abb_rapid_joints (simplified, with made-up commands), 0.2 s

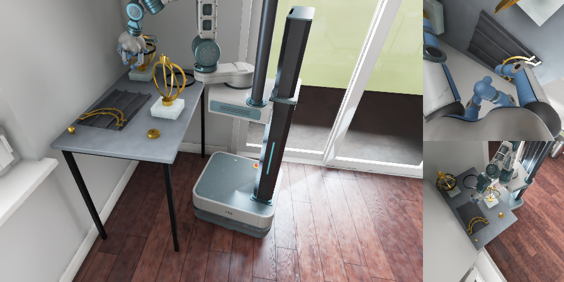R joints -32 1 -8 126 20 42 -71, 539 185 1002, 38 -6 -92, 7 100 -4, 84, tips 0 -126 136, 18 0 157, 0 -23 99, -18 0 157. Torso joints 568. Base. Camera -201 1130 1457, 26 -74 -62, -94 -34 2
MoveAbsJ [-32.0,1.0,-8.2,126.4,19.9,42.5,-71.1], v10, fine, tool0;
g_MoveTo 83.8;
Set_thumb [0.0,-126.3,135.8];
Set_index [18.0,0.0,157.3];
Set_middle [0.0,-23.5,98.6];
Set_ring [-17.9,0.0,157.2];
Set_torso [568.4];
Set_base [0.0,0.0,0.0];

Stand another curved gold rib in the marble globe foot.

MoveAbsJ [-30.9,-3.6,-4.0,129.0,21.4,32.3,-87.8], v200, fine, tool0;
Set_thumb [0.0,-126.3,135.7];
Set_index [18.6,0.0,156.5];
Set_middle [0.0,-23.5,99.1];
Set_ring [-18.1,0.0,157.7];
